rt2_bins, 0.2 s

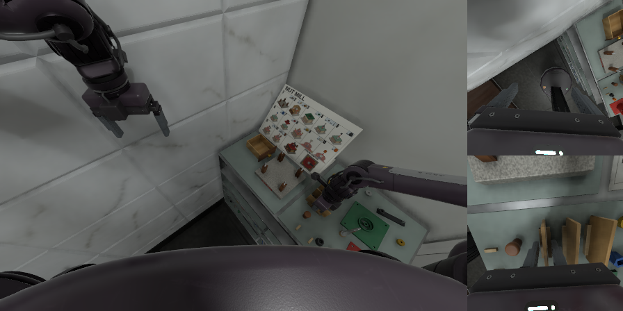R 338 -379 37, 0 0 -100, 57 -82 0, 24. L 427 219 440, 0 0 -100, 0 -100 0, 110. Base. Camera 127 -4 745, 58 -2 -82, -4 -100 0

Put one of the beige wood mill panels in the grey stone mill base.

0 128 128 128 128 128 128 254 128 128 128 128 128 128 0 128 128 128
